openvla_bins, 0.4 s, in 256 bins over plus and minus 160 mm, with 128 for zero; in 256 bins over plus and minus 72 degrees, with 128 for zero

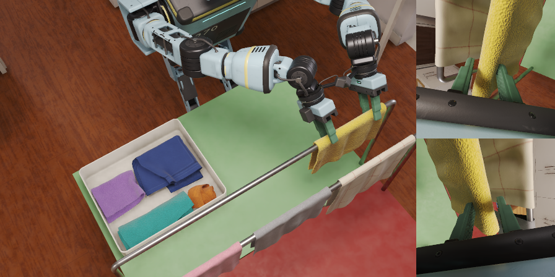R 336 -6 1320, 44 80 40, 36 25 -90, 36. L 469 -71 1357, 27 89 37, -36 -26 90, 36. Base. Camera 2372, -4 -49 -87

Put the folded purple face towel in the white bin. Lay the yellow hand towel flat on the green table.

128 129 129 129 128 128 71 128 129 129 127 128 128 70 128 128 128
